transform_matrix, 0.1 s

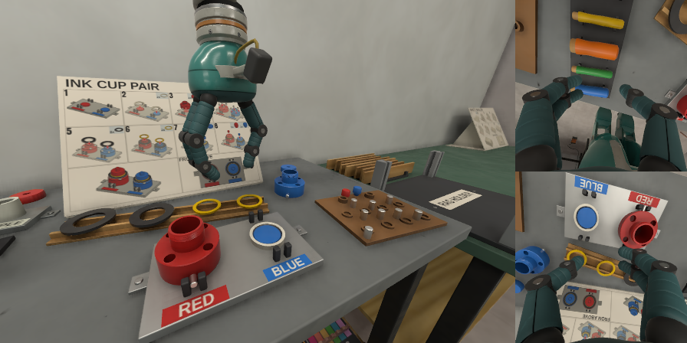R 436 -97 130, 1 -1 -100, -27 96 -1, 49, tips 0 -34 145, 12 32 147, -12 33 147. L 396 248 115, -1 2 -100, 29 -96 -2, 53, tips 0 36 146, 12 -35 146, -12 -35 146. Base. Head -23 20. Camera 193 -37 208, 86 -37 -34, -40 -92 0
right matrix: -0.963 -0.269 0.006 0.436 -0.269 0.963 -0.006 -0.097 -0.004 -0.007 -1.000 0.130; gripper: 0.049; thumb: 0.000 -0.034 0.145; index: 0.012 0.032 0.147; middle: -0.012 0.033 0.147
left matrix: 0.956 0.293 -0.007 0.396 0.293 -0.956 0.021 0.248 -0.001 -0.022 -1.000 0.115; gripper: 0.053; thumb: 0.000 0.036 0.146; index: 0.012 -0.035 0.146; middle: -0.012 -0.035 0.146
base: 0.000 0.000 0.000
head: -0.408 0.350

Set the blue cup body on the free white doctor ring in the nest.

right matrix: -0.963 -0.269 0.007 0.465 -0.269 0.963 -0.009 -0.143 -0.004 -0.010 -1.000 0.123; gripper: 0.050; thumb: 0.000 -0.033 0.145
left matrix: 0.956 0.293 -0.008 0.396 0.293 -0.956 0.022 0.248 -0.001 -0.023 -1.000 0.114; index: 0.012 -0.036 0.146
head: -0.406 0.350
